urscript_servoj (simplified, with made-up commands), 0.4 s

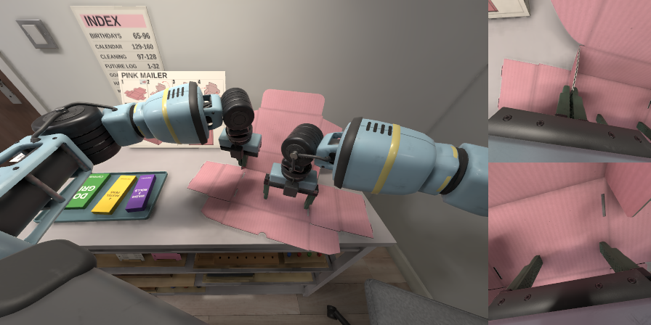R joints 127 10 -102 85 -85 79 -108, 528 2 15, 4 0 -100, 3 -100 0, 109. L joints 122 34 -87 95 78 -88 63, 590 161 67, 23 2 -97, 3 -100 -1, 3. Torso joints 339. Base. Camera 214 27 426, 70 24 -67, 33 -95 0
right: servoj([2.2213, 0.1706, -1.7856, 1.4760, -1.4909, 1.3738, -1.8854])
right: rq_move(2)
left: servoj([2.1227, 0.5879, -1.5153, 1.6559, 1.3595, -1.5289, 1.0942])
left: rq_move(248)
set_torso([0.339])
set_base([0.000, 0.000, 0.0000])

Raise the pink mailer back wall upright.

right: servoj([2.2101, 0.1551, -1.8073, 1.4556, -1.5087, 1.3721, -1.8545])
right: rq_move(1)
left: servoj([2.0666, 0.6088, -1.5352, 1.7226, 1.3389, -1.5143, 1.1350])
left: rq_move(243)
set_base([0.000, 0.000, 0.0002])
